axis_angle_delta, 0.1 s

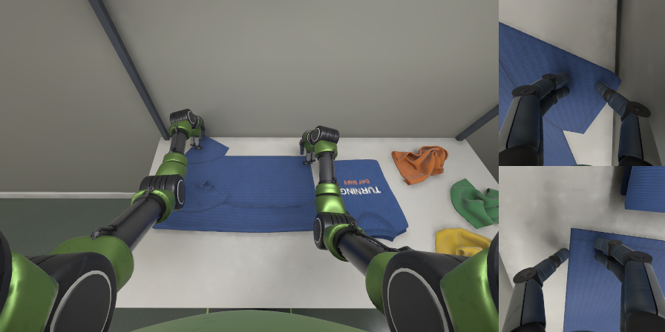R 667 -263 823, 0 0 -100, -97 -23 0, 36, tips 0 -27 145, 12 26 146, -12 26 146. L 755 245 824, 0 0 -100, 97 -24 0, 36, tips 0 28 146, 12 -26 147, -12 -26 146. Base. Head 0 57. Camera 105 0 1622, 54 0 -84, 0 -100 0

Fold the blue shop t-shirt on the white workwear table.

right position: 0.0 0.0 -0.2; gripper: 3.6; thumb: 0.0 0.0 0.0; index: 0.0 0.0 0.0; middle: 0.0 0.0 0.0
left position: 0.0 0.0 -0.1; rotation: -0.17 -0.99 0.02 0.1; gripper: 3.7; index: 0.0 0.0 0.0; middle: 0.0 -0.1 0.0
base: 0.0 0.0 0.0
